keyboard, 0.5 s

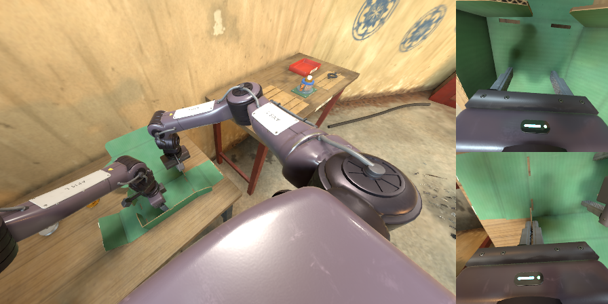R -227 628 380, -3 100 4, -80 0 -60, 3. L -304 694 244, 0 100 0, -60 0 80, 79. Base. Head -38 53. Camera 709, 0 80 60, 100 0 0

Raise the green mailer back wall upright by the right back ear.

R> d21 f22 s28 i5 j3 z2
